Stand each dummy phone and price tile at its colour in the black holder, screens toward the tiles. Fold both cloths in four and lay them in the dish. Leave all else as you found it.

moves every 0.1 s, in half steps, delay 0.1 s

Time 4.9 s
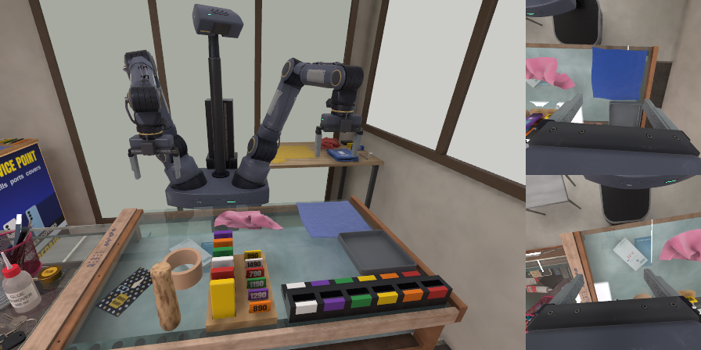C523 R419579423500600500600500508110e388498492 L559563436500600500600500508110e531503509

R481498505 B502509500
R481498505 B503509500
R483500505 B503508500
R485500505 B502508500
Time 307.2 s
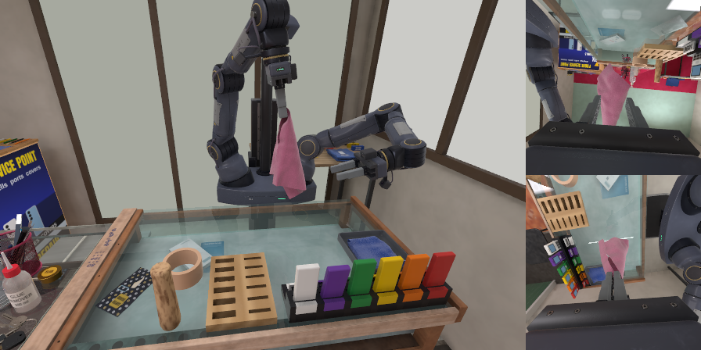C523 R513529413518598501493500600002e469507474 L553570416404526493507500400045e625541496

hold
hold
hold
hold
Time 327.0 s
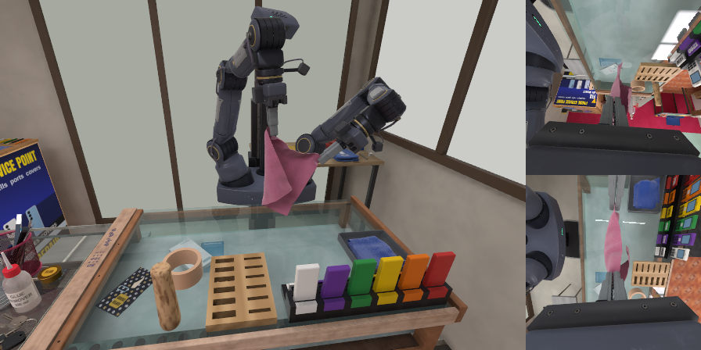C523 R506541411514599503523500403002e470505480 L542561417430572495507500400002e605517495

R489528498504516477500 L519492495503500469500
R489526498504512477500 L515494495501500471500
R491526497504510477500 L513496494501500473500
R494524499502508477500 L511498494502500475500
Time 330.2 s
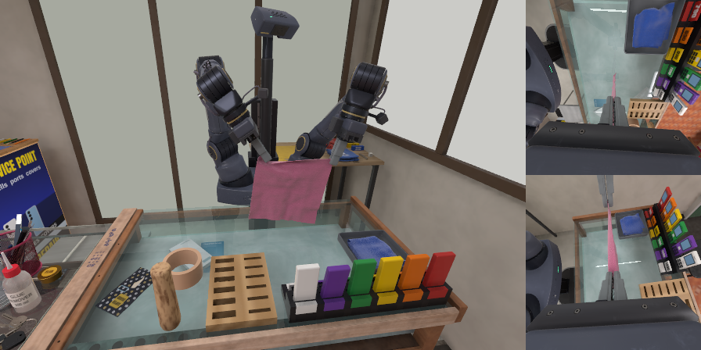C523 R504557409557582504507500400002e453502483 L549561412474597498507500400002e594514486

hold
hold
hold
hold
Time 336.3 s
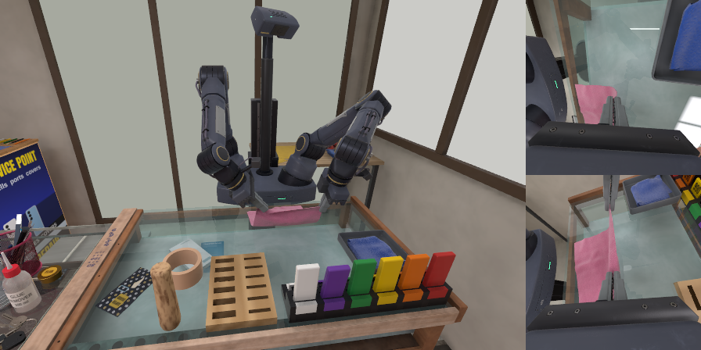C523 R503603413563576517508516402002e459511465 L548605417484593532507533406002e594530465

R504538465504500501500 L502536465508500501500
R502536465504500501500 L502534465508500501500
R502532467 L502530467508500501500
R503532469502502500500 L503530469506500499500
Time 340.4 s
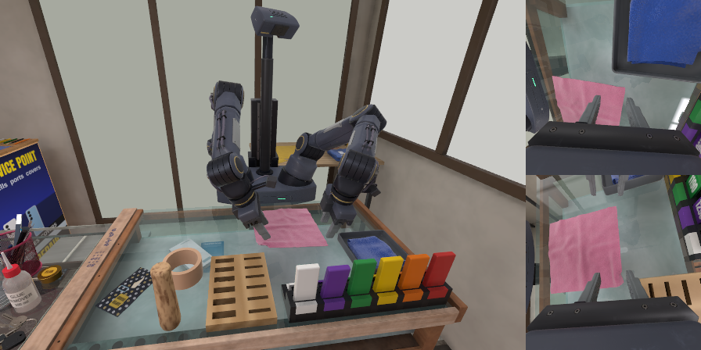C523 R503607397542589517509515402046e472520457 L547608401488596525509527404046e587537456

R491502542488494524500 L484502546484498491500
R492512544488494524500 L484510549484498491500
R492520546488494522500 L482520550484498493500
R490530548488496522500 L481530552484498493500
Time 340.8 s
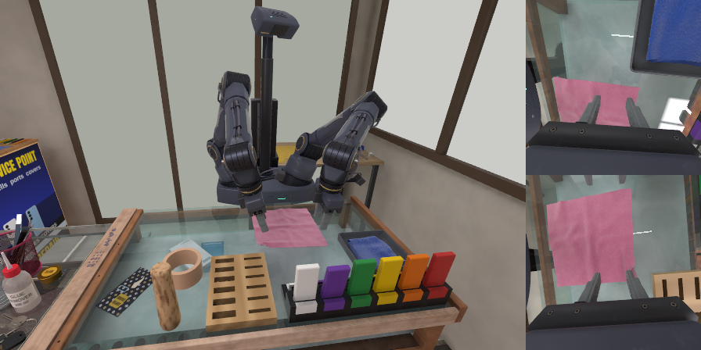C523 R501608405526596511512508401046e477513467 L545609410494599514512514402046e589527465

R491534550488498522500 L481534554484498493500
R492532546489498520500 L482532548486500492500
R494524534491498516500 L486524535489500496500
R495514517 L493514519
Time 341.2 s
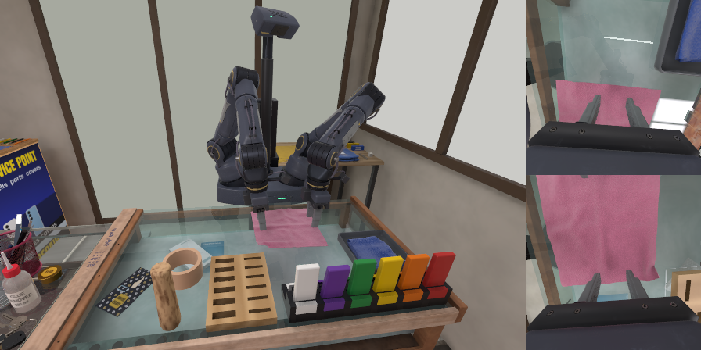C523 R500615415511599503513502401046e483510476 L541616421499600503514503401046e589522471

R497504507
R498500502
L498498500500500498500
hold
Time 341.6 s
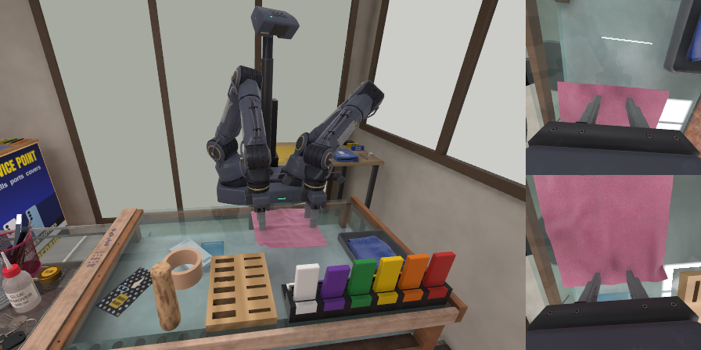C523 R499617417507600501514500401046e485510478 L540618423499600500514500401046e589521472

L498498502
hold
R500502502 L498502502
R498506502 L498506502
R498508502 L498508502
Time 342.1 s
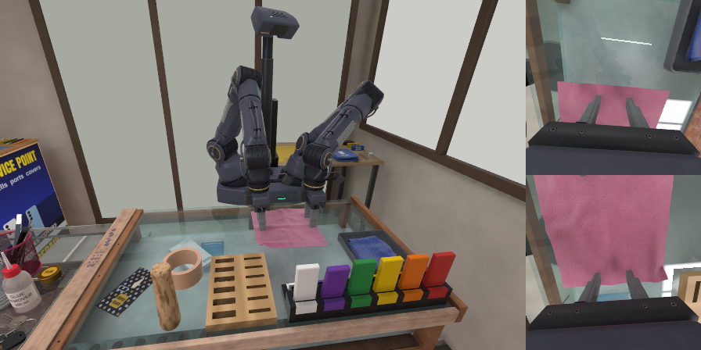C523 R500617417507600501514500401046e485510477 L540618423500600500514500401046e588521471

R498508502 L498506502
R500506502 L498506502
R498504500 L500506500
R498504500 L500506500
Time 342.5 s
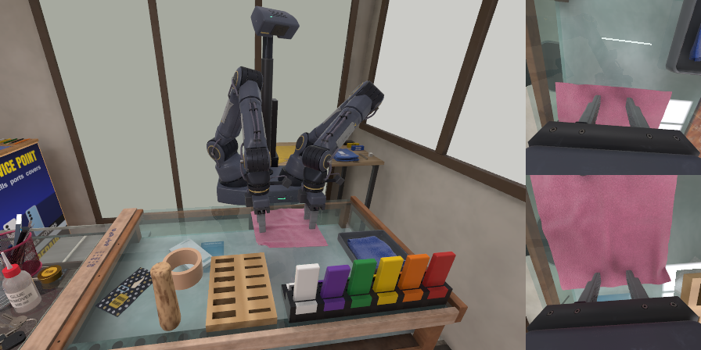C523 R500619417507600501514500401046e485511477 L540619423500600500514500401046e588521471

R498506502 L498506502
R500506502 L498506502
R500506502 L498506502
R498498502 L498498502
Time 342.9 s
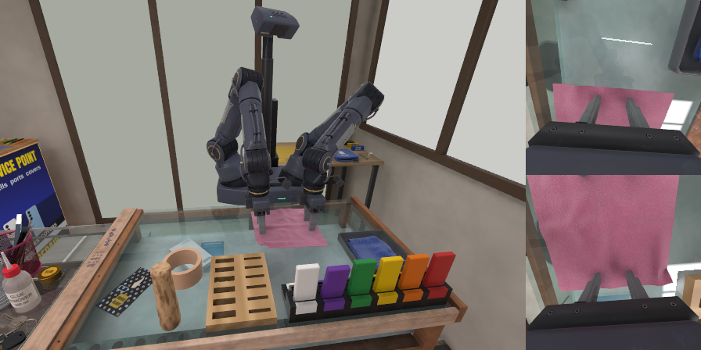C523 R500620417507600501514500401046e486511476 L540621423500600500514500401046e588522470

hold
hold
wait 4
R500500500 L500502502
R500504500 L500504502
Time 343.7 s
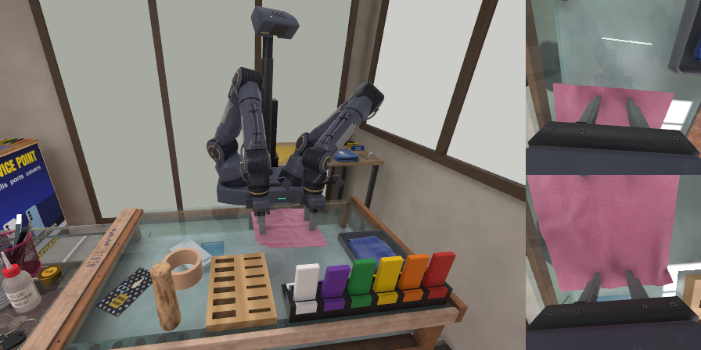C523 R500620417507600501514500401046e486511476 L540621423500600500514500401046e588522470

R498506502 L498506502
R498506502
hold
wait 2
R498504502500500500497 L500504502500500500497
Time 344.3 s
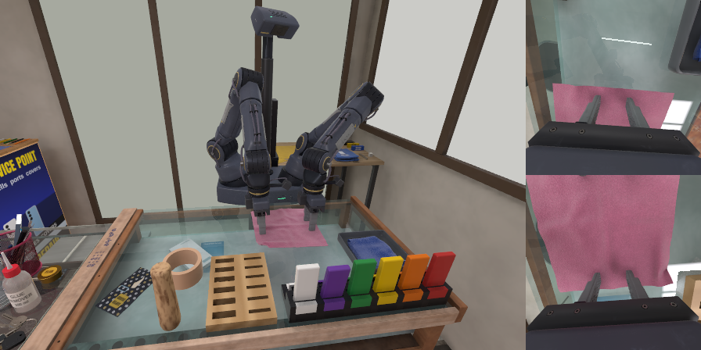C523 R500621417507600501514500401046e486511475 L540621423500600500514500401046e588522470

hold
hold
R498504502500500500508 L498504502500500500497
R498504502500500500497
L498504502500500500497
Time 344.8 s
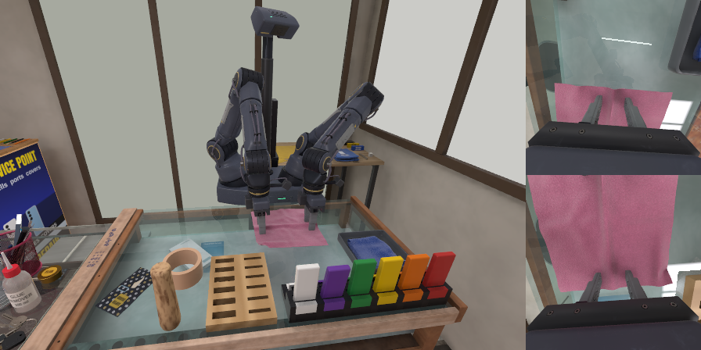C523 R500621417507600501514500401043e486512476 L540621423500600500514500401040e588522470

hold
R498502502500500500508 L500504502500500500497
hold
R498504502500500500497 L500504502500500500497
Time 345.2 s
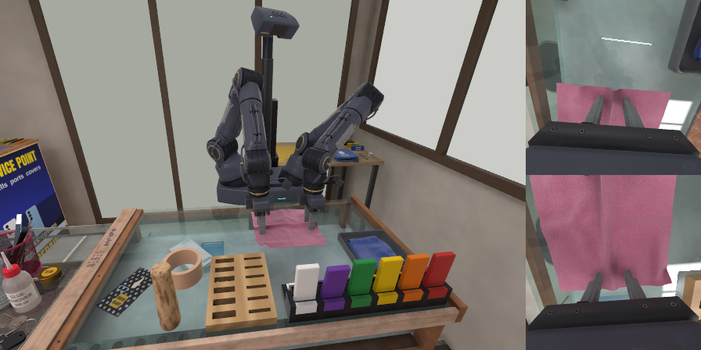C523 R500621417507600501514500401040e486512476 L540621423500600500514500401034e588522470

hold
L498504502500500500497
hold
R498504502500500500497 L498506502500500500497
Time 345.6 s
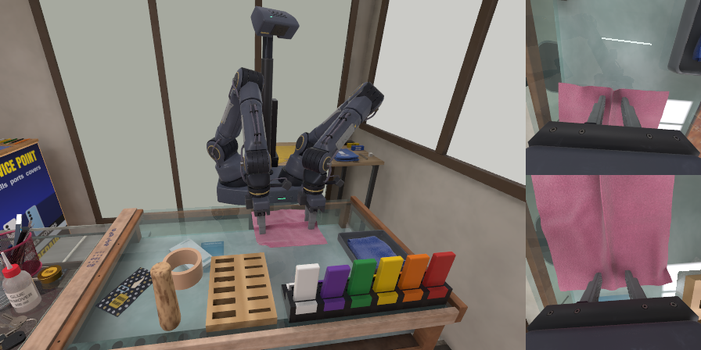C523 R500621417507600501514500401037e486512476 L540621423500600500514500401028e588522470

hold
R498504502500500500497 L500504502500500500497
hold
R498504502500500500497 L500504502500500500497
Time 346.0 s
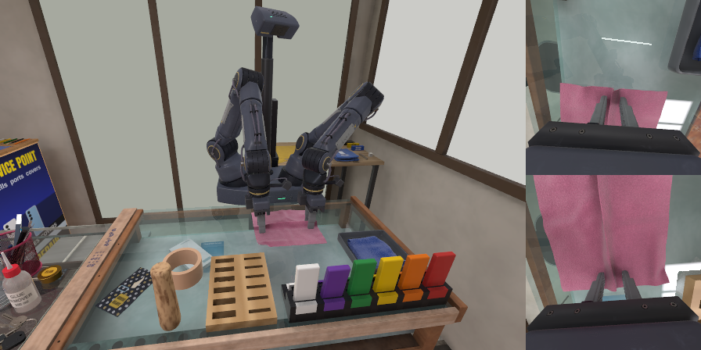C523 R500621417507600501514500401031e486512476 L540621423500600500514500401022e588522470

hold
R498504502500500500497 L498504502500500500497
hold
R498504502500500500497 L498506502500500500497
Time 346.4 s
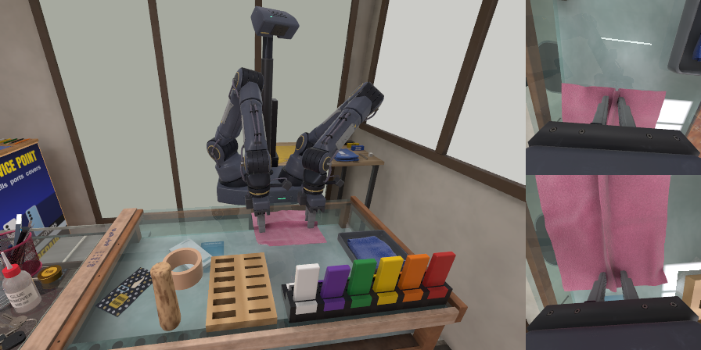C523 R500621417507600501514500401026e486512476 L540621423500600500514500401017e588522470

hold
R498504502500500500497 L500504502500500500497
hold
R498504502500500500497 L500504502500500500497
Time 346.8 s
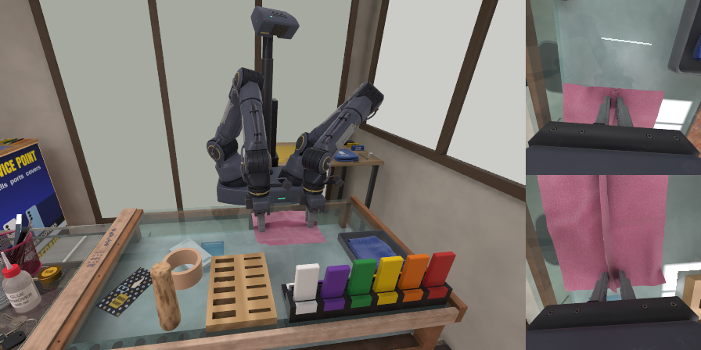C523 R500621417506600501514500401020e486512476 L540621423500600500514500401011e588522470

hold
R498504502500500500497 L498506502500500500497
hold
R498504502500500500497 L498504502
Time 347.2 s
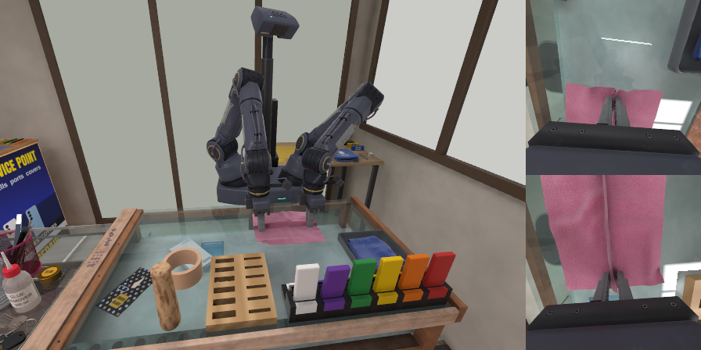C523 R500621417506600501514500401014e486512476 L540621423500600500514500401004e588522470

hold
R498504502500500500497
L500504502500500502508
R499504504500500500497
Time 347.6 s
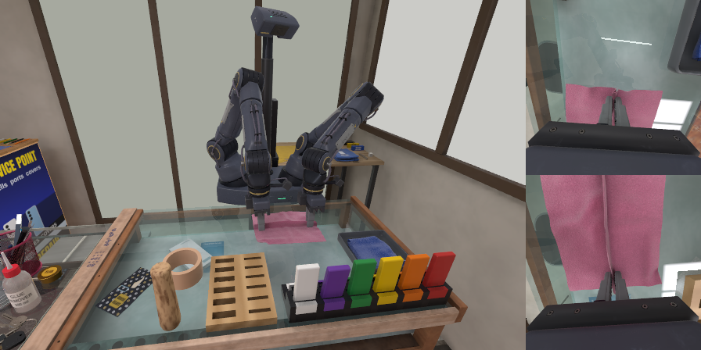C523 R500621417506600501514500401006e486512476 L540621423500600500514500401004e588522470

hold
L498506502500500500508
R498504502
L499504504
R498504502502500500508
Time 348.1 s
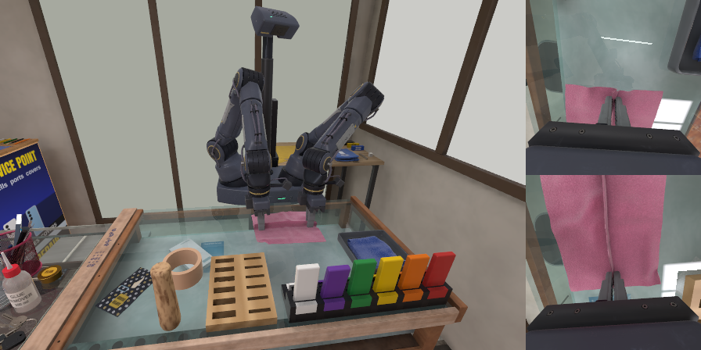C523 R500621417506600500514500401002e486512476 L540621423500600500514500401006e588522470

hold
hold
hold
hold
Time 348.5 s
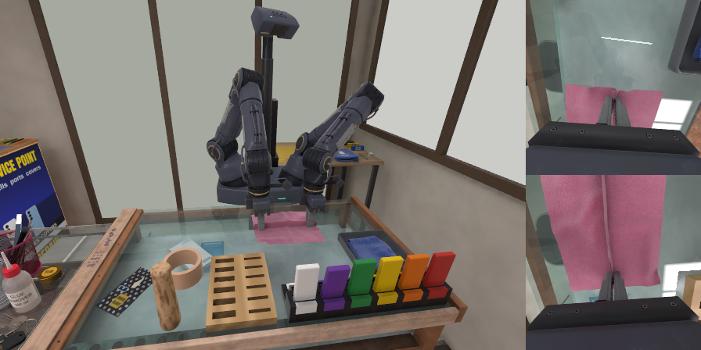C523 R500621417506600501514500401003e486512476 L540621423500600500514500401006e588522470

hold
hold
hold
R498506502500500500490 L498504502502500500490
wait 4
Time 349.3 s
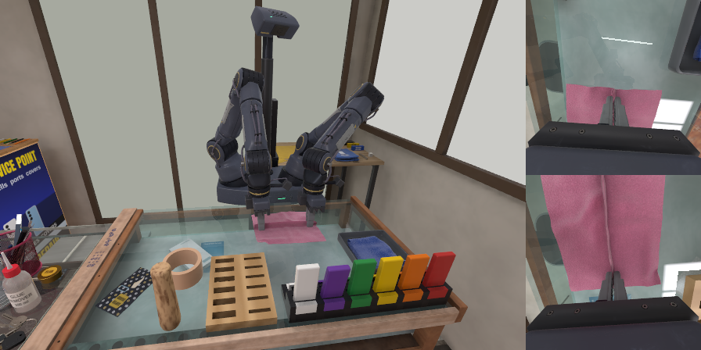C523 R500621417506600501514500401002e486512476 L540621423500600501514501401002e588522470

hold
R498496502500500498506 L500496502
R499486504 L500486502500500500506
R498472502 L498472502
R498462502 L498460502
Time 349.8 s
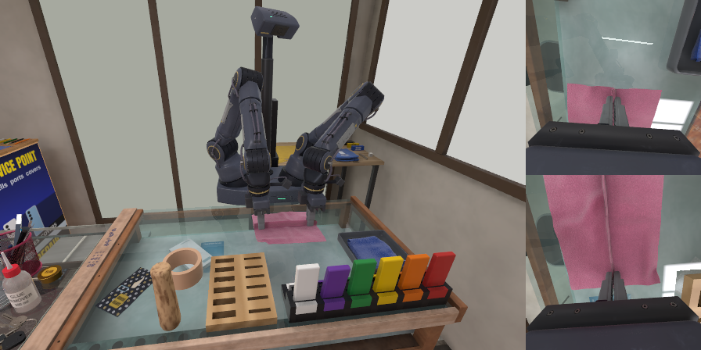C523 R500619417507600501514500401002e485511476 L540619423500600501514501401002e588522470

R498458500 L498458500
R498460500 L500460500
R501458496500498500500 L502458500500498500500
R505458493500494500500 L502458500500494500500
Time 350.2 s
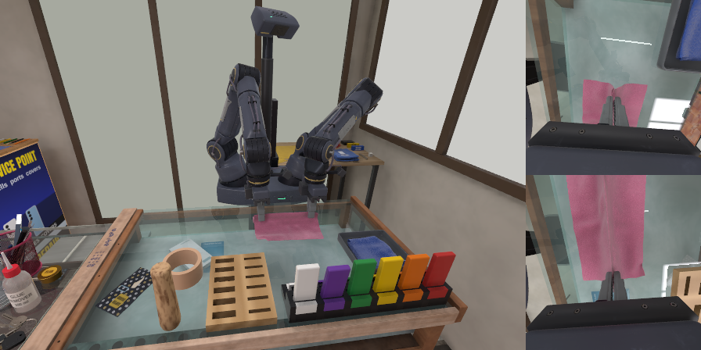C523 R500611417507600501514500401003e483508480 L540611422500600501514501401002e588518474

R506460489500492502500 L504460499500492500500
R507460484500490500500 L506460499500490500500
R511466484500490500500 L508464499500490500500
R511472482500490500500 L508470499500488500500
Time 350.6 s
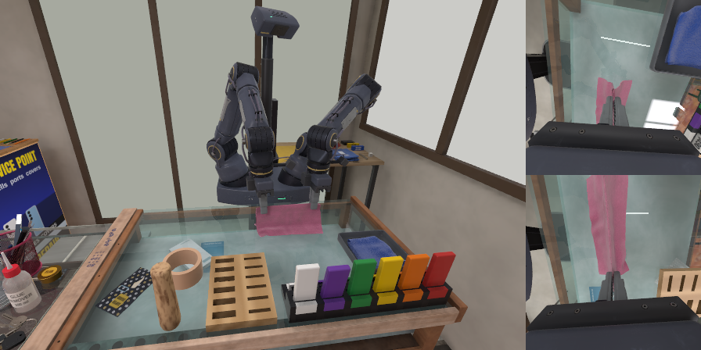C523 R501602414507600502520500402003e482507481 L542602422499600501520501402002e588516478

R515476479500488500500 L509476496500488498500
R516476477500486500500 L513478496500486498500
R520478476500484500500 L515478493500484500500
R524482473500484500500 L517480493500484500500
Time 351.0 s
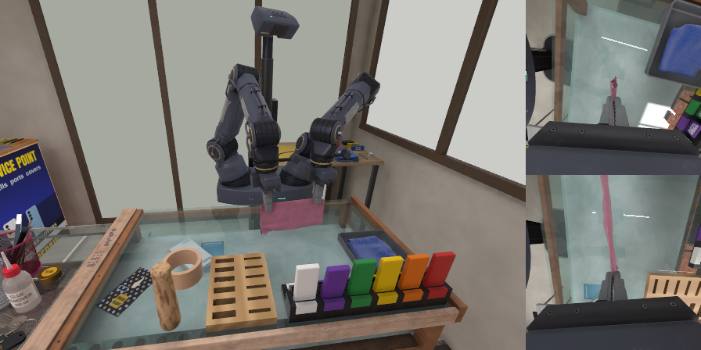C523 R505597409506600502529500404003e482509478 L544597421500600500529500404002e588514480

R525486471500484498500 L517484493500484500500
R525488469500484498500 L517488493500484500500
R525492469498484500500 L515494491500484500500
R525496469498482500500 L514496489500484498500
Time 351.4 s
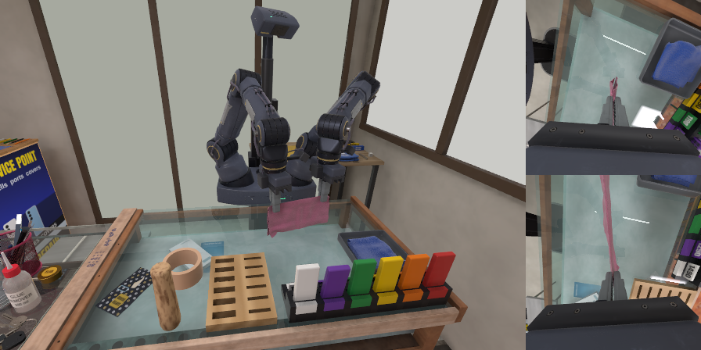C523 R510594402506600503540500408003e484512473 L548594419500600500540501409002e588513482

R525500467498482498500 L514500487498482498500
R526502465497482496500 L514502485496482499500
R523504468495484497500 L512504488495484497500
R516506477493488497500 L507506493495488497500
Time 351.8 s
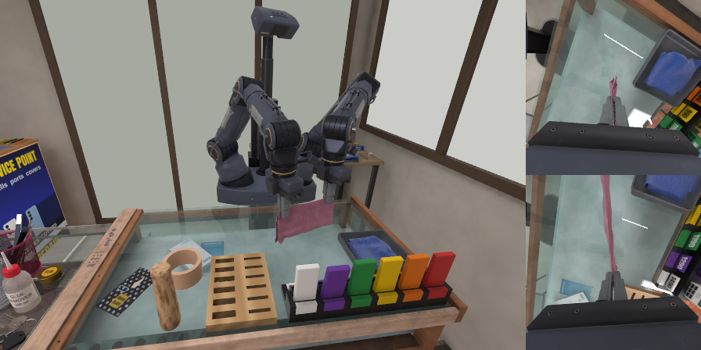C523 R516595394507600502553498415003e487519465 L551595415501600499552498415002e588513481

R508516488489492494500 L500516498489492494500
R500524498486494490500 L497524505484494491500
R490524514484498489500 L487524519484498489500
R482518526486500488500 L481518528486500490500
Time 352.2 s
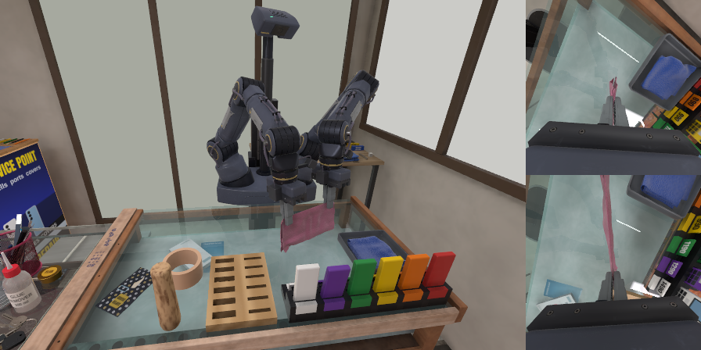C523 R517598392511599495556489418003e487518466 L551599415506599491556489418002e587512482

R477514532488500490500 L477516531488500492500
R477514531489500494500 L477514531490500492500
R479516528489500494500 L479514530491500494500
R479516530491500494500 L481516530491500494500
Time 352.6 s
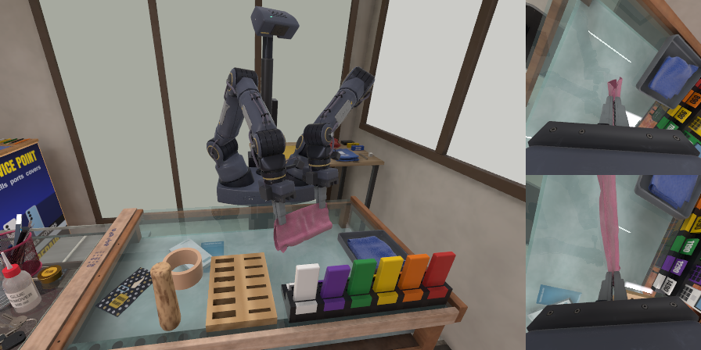C523 R513603399518597485555477420003e480510474 L547603422513598482555478419002e584509486

R481516530491500494500 L481518528491500494500
R481518528491500494500 L481518528488500492500
R481520528490500492500 L481518528488500492500
R481520528490500492500 L481520528489500494500
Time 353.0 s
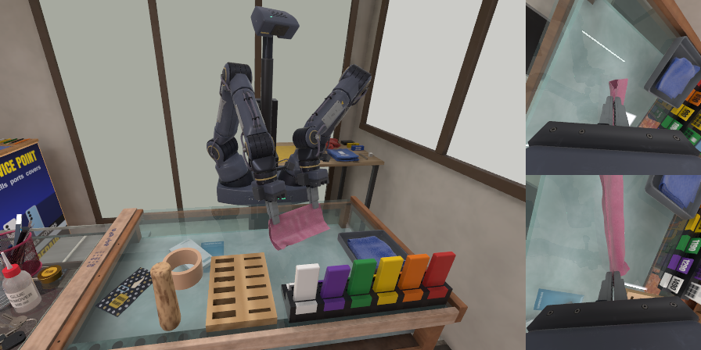C523 R509606404522595479554470421003e476507477 L543606427517595475554470421002e581508487

R482520526489500494500 L483522527491500494500e488502488
R482522526489500494500 L482522526491500494500
R483522527488500492500 L482522526490500492500
R481520528490500492500 L481520528490500492500
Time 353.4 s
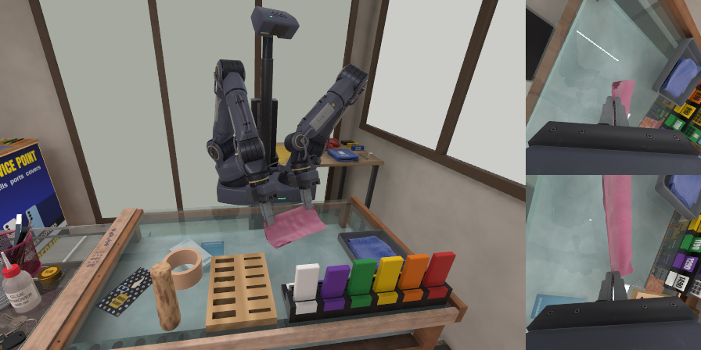C523 R506611409527592472552461424003e470504480 L540611432521592468552462424002e578508485

R479520528491500494500 L481520528488500492500
R481518528491500494500 L481518528489500494500
R483516527491500494500 L481516528491500494500
R481514530491500494500 L481516530493500495500
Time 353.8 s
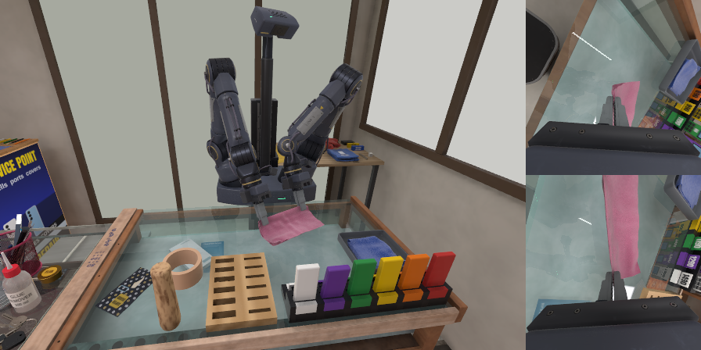C523 R502615415532588465550453427003e462503480 L536615438526588461550453427002e572508482

R479512530 L479512532495500497500
R477510532 L479508532
R481506530 L481506528
R485502521 L485504521
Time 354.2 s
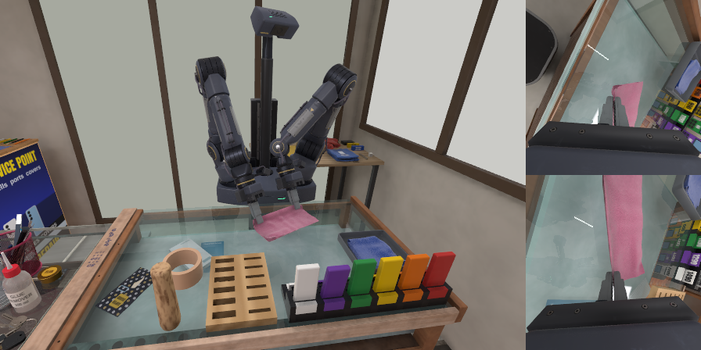C523 R498618421534586462549450428003e454503480 L532618444528587459549450428002e566508479

R494500511 L492500514
hold
hold
hold
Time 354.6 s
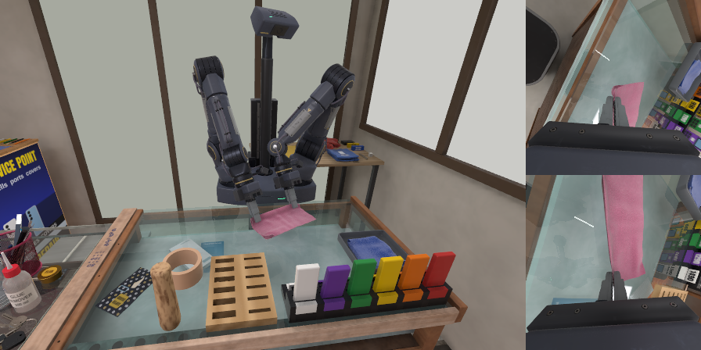C523 R496618423534586463549450428003e452502481 L530618446528587459549450428002e564508478

hold
L500500502
R500498502500500500518 L500500502500500500518
hold
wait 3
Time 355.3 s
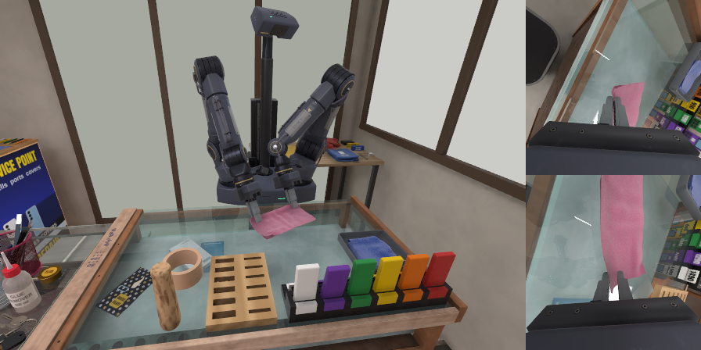C523 R496618423534586463549450428020e452502481 L530618446528587459549450428004e564508478

hold
hold
hold
R497492507 L497492507
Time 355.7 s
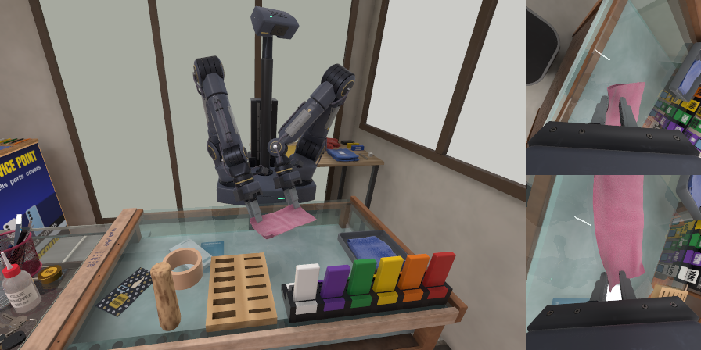C523 R496618423534586463549450428021e452502481 L530618446528587459549450428020e564508478

R492478514 L492478514
R487462519501498504500 L489462516500502502500
R488452522502494510500 L490452514503508506500
R491454520503492516500 L495454507506512511500
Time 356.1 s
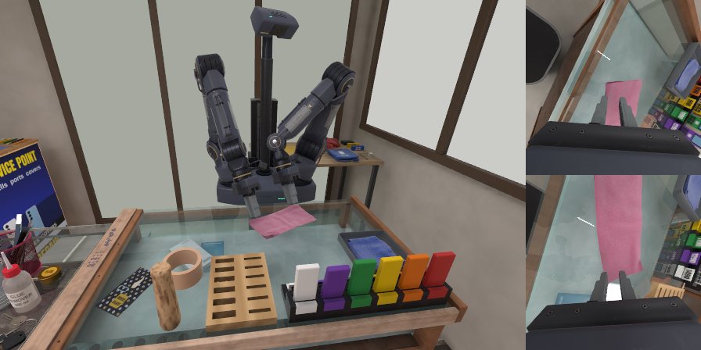C523 R494613425533587463550451429021e452500487 L529613448527587459548451427020e566506482

R493464518504490520500 L500464500511516514500
R496478511503490518500 L501478496508514513500
R497492505
hold
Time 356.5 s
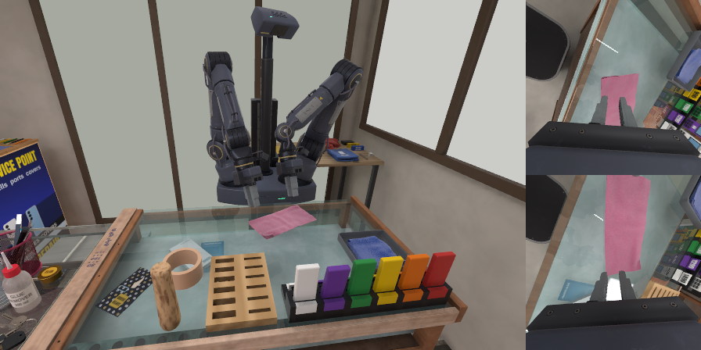C523 R494606428524591468560459431021e457497498 L529606448515591462545459420020e575503493

hold
hold
R501496504499496508530 L503498495502506502530
R503494506499490514500 L506494489505514505500
